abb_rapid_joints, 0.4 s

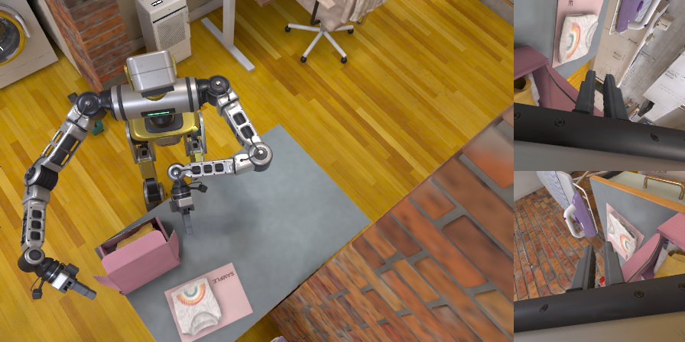R joints 66 44 -47 54 112 -60 -137, 666 -287 197, 57 68 -46, -44 -21 -87, 12. L joints 84 23 -92 117 21 -95 15, 517 41 197, 89 4 -46, 44 21 87, 12. Torso joints 436. Base. Camera 922 80 1546, -39 16 -90, 21 97 8
T_ROB_R: MoveAbsJ [66.5,43.9,-47.4,54.2,111.7,-59.9,-137.3], vmax, fine, tool0;
T_ROB_R: g_MoveTo 12.0;
T_ROB_L: MoveAbsJ [84.4,23.3,-91.7,116.6,21.3,-94.8,14.6], vmax, fine, tool0;
T_ROB_L: g_MoveTo 12.0;
Set_torso [436.4];
Set_base [0.0,0.0,0.0];

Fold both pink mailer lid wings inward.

T_ROB_R: MoveAbsJ [74.7,45.9,-59.1,60.5,98.3,-56.6,-114.6], vmax, fine, tool0;
T_ROB_R: g_MoveTo 20.0;
T_ROB_L: MoveAbsJ [86.1,21.8,-85.3,109.5,35.4,-97.6,9.9], vmax, fine, tool0;
T_ROB_L: g_MoveTo 20.0;
Set_base [-0.2,0.1,0.0];
